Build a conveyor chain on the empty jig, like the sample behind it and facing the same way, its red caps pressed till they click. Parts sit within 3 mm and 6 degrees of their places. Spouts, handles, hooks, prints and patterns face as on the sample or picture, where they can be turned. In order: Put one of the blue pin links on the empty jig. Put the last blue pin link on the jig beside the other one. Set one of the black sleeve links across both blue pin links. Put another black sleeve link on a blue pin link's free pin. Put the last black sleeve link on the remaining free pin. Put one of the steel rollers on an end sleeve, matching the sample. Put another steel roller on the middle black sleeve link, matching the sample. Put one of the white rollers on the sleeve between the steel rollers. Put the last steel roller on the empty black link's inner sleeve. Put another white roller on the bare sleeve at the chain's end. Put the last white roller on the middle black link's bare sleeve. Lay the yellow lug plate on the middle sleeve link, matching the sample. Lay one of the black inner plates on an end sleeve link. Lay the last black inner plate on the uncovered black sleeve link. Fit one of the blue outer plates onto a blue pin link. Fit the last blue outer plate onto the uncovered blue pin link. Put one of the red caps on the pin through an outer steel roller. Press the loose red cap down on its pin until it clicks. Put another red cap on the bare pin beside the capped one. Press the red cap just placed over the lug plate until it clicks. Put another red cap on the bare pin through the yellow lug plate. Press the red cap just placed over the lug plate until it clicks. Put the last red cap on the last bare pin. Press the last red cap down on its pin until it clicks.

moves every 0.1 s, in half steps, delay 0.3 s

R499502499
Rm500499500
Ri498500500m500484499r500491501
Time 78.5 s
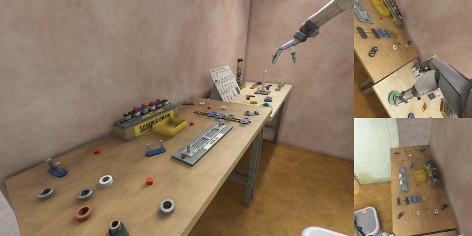C522 R648520484500600500409500541081t513490603i518589604m503590605r489590602e660463406

Ri496500500m500463488r500464495
Ri496500500m501453468r502446473
R501500499i497500500m502464463r502456456
Rm501483473r502480460
Rm501496488r501497478
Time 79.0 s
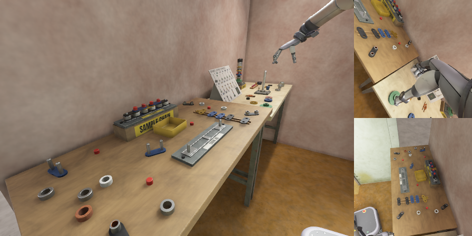C522 R648520484500600500409500541073t513490603i515589604m503563600r489566601e660463406

Rm500498494
Rm500500496r500500497
Rm500500497 B502501500
B506505500
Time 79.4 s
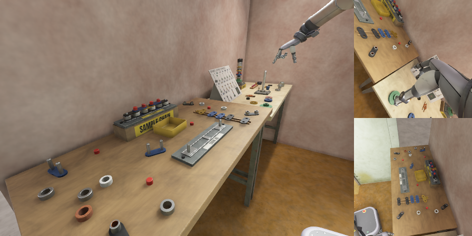C522 R648520484500600500409500541061t513490603i513589604m505537566r492534557e660463406

B512510500
B518516500
B524521500
B529525500
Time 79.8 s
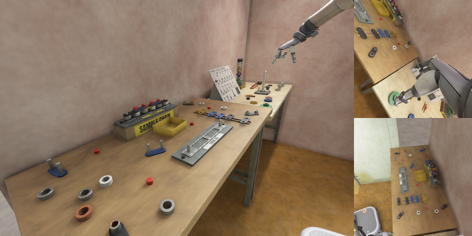C522 R646520484500600500409500541061t513489603i513589604m505537563r491534555e659463405

R497502497 B534529500
B538533500
B542536500
B546539500
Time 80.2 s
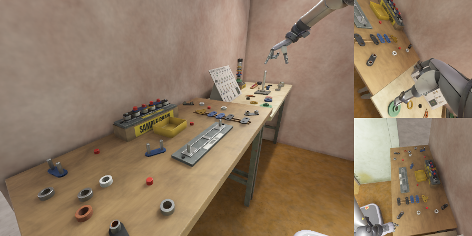C522 R632519480500600500409500541061t513489603i513589604m505537563r491534555e647463402

B549542500
B552544500
B553545500
B554546500
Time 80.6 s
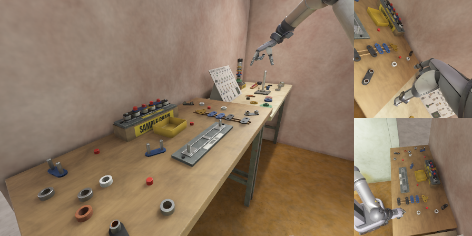C522 R608520473500600500409500541061t513489603i513589604m505537563r491534555e624463395

B554546500
B554546500
B553545500
B551544500
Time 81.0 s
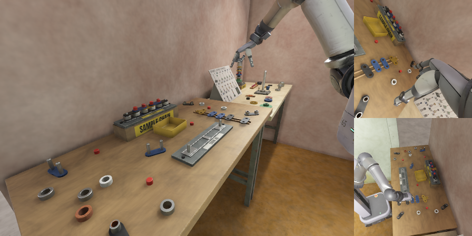C522 R579520464500600500409500541061t513489603i513589604m505537563r491534555e595463386

B549542500
B546539500
B542536500
B538533500
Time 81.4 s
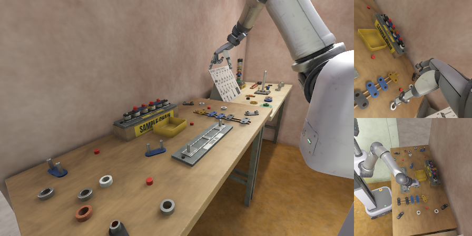C522 R550520456500600500409500541061t513489603i513589604m505537563r491534555e566463378

B534529500
B529524500
B523520500
B518515500
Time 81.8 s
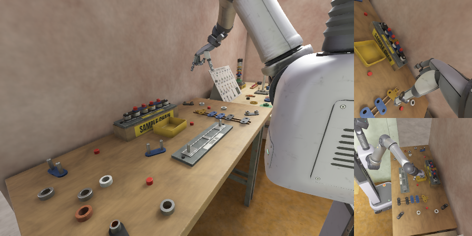C522 R527520449500600500409500541061t513489603i513589604m505537563r491534555e542463371

B512510500
B506505500
hold
hold
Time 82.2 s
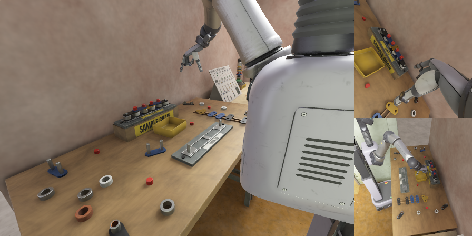C522 R515520445500600500409500541061t513489603i513589604m505537563r491534555e529463367

hold
hold
hold
R499502499
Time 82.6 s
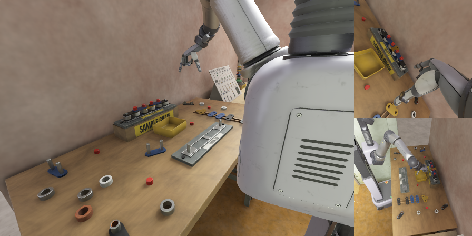C522 R514520445500600500409500541061t513489603i513589604m505537563r491534555e527463367

R492508500501500501500
R476516502502500504500e501500501
R458528505505498507500e504500504
R439538507506498511500e506500505
R421548503508498512500e506500508
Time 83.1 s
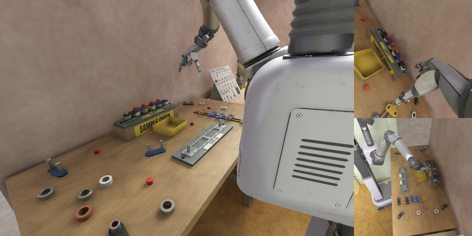C522 R513520445500600500409500541061t513489603i513589604m505537563r491534555e527463367

R402556497508500515500e507500510
R385560486506502517500e509500508
R372562474505504518500e510500509
R362562457505506518500e510500509
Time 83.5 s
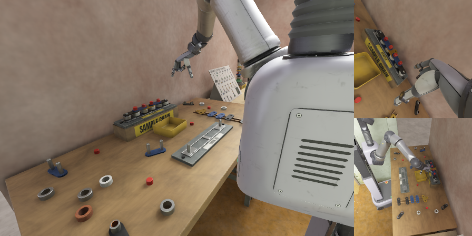C522 R503526446494600503409493540061t513489603i513589604m505537563r491534555e527463368

R356556438504506517500e512498508
R358550415501508514500e514498508
R361542394496508510500e514496508
R372534373493508507500e517496508
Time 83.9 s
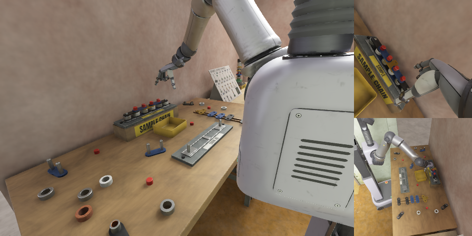C522 R481537442484598506411483542061t513489603i513589604m505537563r491534555e528463369

R387522357492508503500e517496508
R406512342491506498500e519494506
R425500333491504492500
R448490329492500488500e520494502
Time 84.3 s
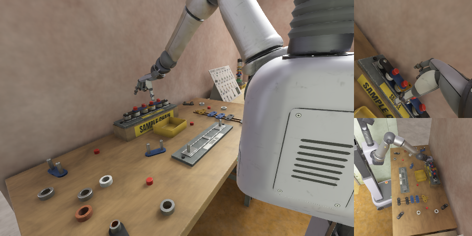C522 R458543425478598505414478546061t513489603i513589604m505537563r491534555e530463371

R469484330492496485500e521494506
R488478339495494482500e523494510
R503474353496492483500e522496509
R515474369499492483500e520496508
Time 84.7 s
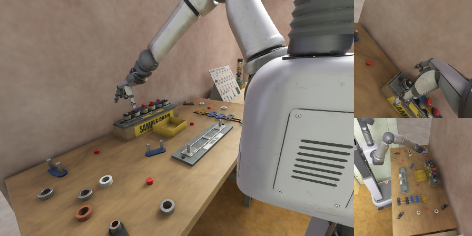C522 R446543397483599501414485549061t513489603i513589604m505537563r491534555e533462370

R522472387501492484500e519498506
R525476408499492486500e516498504
R523480431500492489500e513498504
R518488451500494492500e509500502
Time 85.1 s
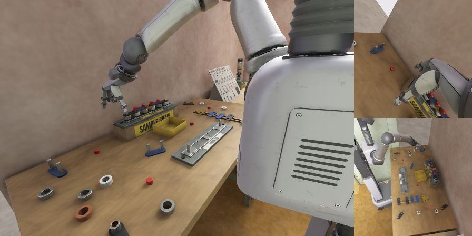C522 R447539373493600499411494546061t513489603i513589604m505537563r491534555e536461371

R512494473e506500503
R505498486500498497500e503500503
Re500500503
hold
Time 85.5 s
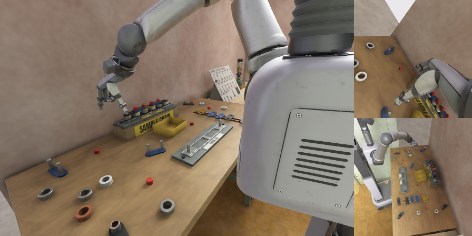C522 R451535362499600500409499542061t513489603i513589604m505537563r491534555e539460372

R500502500
hold
hold
hold
hold
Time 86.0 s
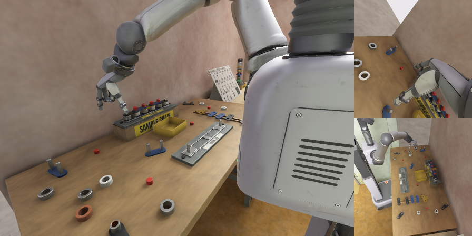C522 R451535361500600499409500542061t513489603i513589604m505537563r491534555e539460372

R500504500
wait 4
R497504497501500499500
R491508492504496498500e489506503
R482514484506492497500e475512509
R471520476507488495500e460522514
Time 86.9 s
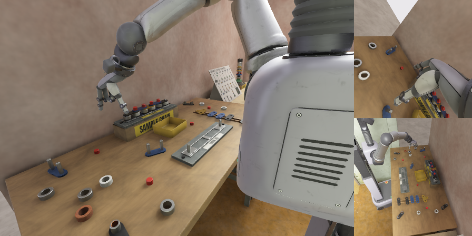C522 R451535361500600499409500542061t513489603i513589604m505537563r491534555e539460372

R460526466510486495500e444532519
R449532458510482495500e430544523
R440538450510482498500e420556527
R436540446508482500500e415570527
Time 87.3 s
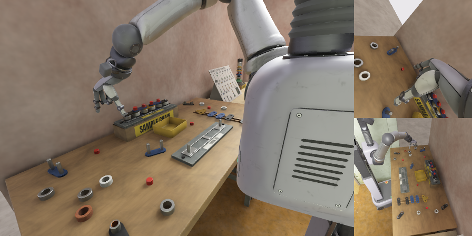C522 R449537359501600502408501538061t513489603i513589604m505537563r491534555e535462373

R431540445506484503500e413582529
R429540448502488504500e415594527
R427538455497496506500e419604526
R431540466495502506500e427612523
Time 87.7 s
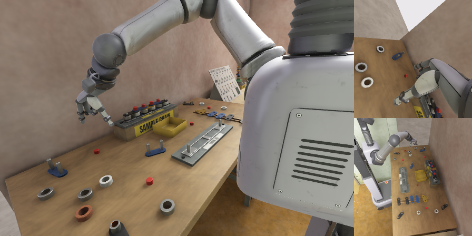C522 R440542352503600508404501529061t513489603i513589604m505537563r491534555e522471377

R437540480493510507500e438616519
R446542494492514506500e450616516
R455544507490520505500e462606511
R462546517490522502500e472600510
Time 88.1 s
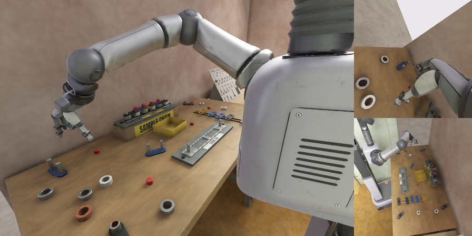C522 R428548344501600508403499525061t513489603i513589604m505537563r491534555e508487381

R473544521492522500500e479586505
R482540522493518499500e485570502
R488532519496514499500e493550502
R493520513e499528501
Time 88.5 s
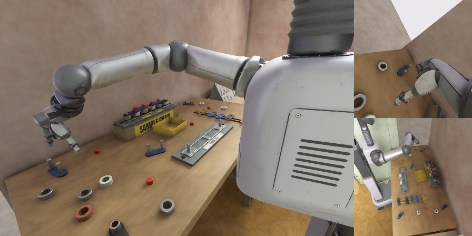C522 R420555344499600503406498534061t513489603i513589604m505537563r491534555e501505383

R497510506e496516499
R500504500500502500500e500502500
hold
hold
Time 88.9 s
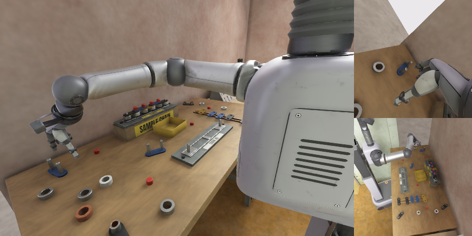C522 R417561347500600500410500543061t513489603i513589604m505537563r491534555e499515383

hold
hold
hold
R490502505t500505501i500496501
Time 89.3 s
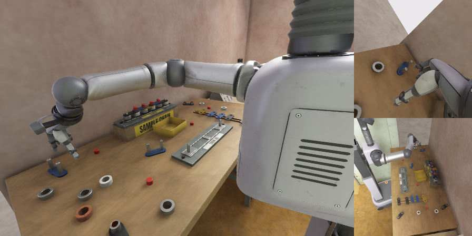C522 R417561347500600500410500543061t513489603i513589604m505537563r491534555e499516383

R476502511
R449502523t500505501i500494501
R426504533t500505501i500494501m500500499e471512457
R418516539t500510502i500490502m500500498r500500498e467520448
R422528537t500501500i499500500m501500500r500500501e468526443
R444534528m500500501r500500501
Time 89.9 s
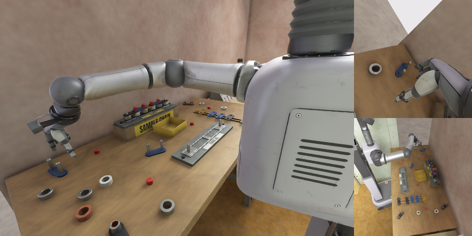C522 R413561349500600500410500543053t513494604i513584605m505537563r491534555e498516381

R467532515m500500501r500500501
R486522506
hold
hold
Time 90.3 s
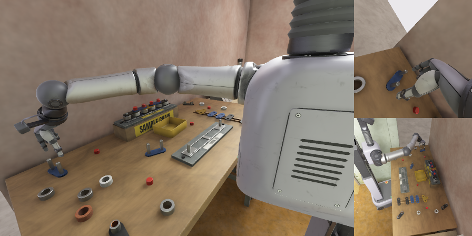C522 R401564355501600500410501543047t513498605i512580606m506537562r491534555e492519373

hold
hold
hold
hold
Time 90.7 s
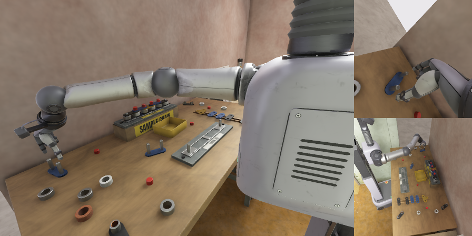C522 R399567355500600500410500543050t513496605i512582605m505537562r491534556e492521371

R499506499
R497512497
R494520497
R494526497
R496530499
R499532499
R499528499
